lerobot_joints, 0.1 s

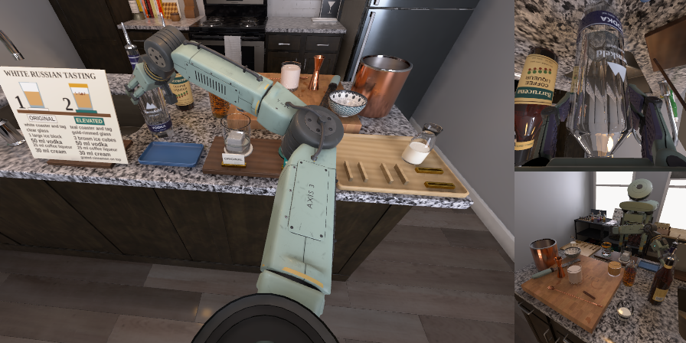R joints 16 101 -74 84 85 -55 18, 836 405 151, 46 65 -60, -82 58 0, 80. Torso joints 609. Base. Head 5 45. Camera 238 7 427, 71 6 -71, 9 -100 0
{"j1.pos": 16.3, "j2.pos": 101.1, "j3.pos": -74.4, "j4.pos": 83.6, "j5.pos": 84.8, "j6.pos": -55.5, "j7.pos": 18.3, "grip.pos": 67, "t1.pos": 609.2, "forward.pos": 0.0, "left.pos": 0.0, "turn_left.pos": 0.0, "pan.pos": 5.0, "tilt.pos": 44.9}

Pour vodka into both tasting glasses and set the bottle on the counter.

{"j1.pos": 16.5, "j2.pos": 101.2, "j3.pos": -74.3, "j4.pos": 83.8, "j5.pos": 84.7, "j6.pos": -55.4, "j7.pos": 18.4, "grip.pos": 55, "t1.pos": 609.4, "forward.pos": 0.3, "left.pos": 0.0, "turn_left.pos": 0.0, "pan.pos": 5.1, "tilt.pos": 44.9}
